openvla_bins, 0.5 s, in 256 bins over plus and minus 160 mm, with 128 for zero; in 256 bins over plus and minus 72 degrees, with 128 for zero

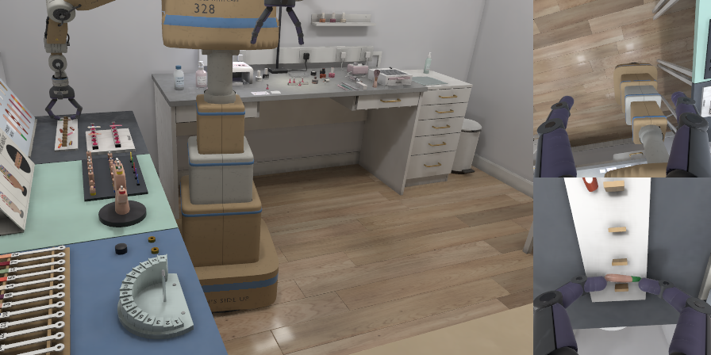R -822 -235 1892, -5 90 43, -97 6 -25, 37, tips 0 -27 129, 0 27 130. L 34 -420 1405, -5 90 43, -98 4 -19, 126, tips 0 75 146, 0 -74 147. Base. Camera 1412, 5 -90 -43

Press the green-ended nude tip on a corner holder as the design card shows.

139 117 112 127 141 134 45 128 127 129 128 128 128 128 128 128 128 128 128 255 128 128 128 128 128 128 128 128 128
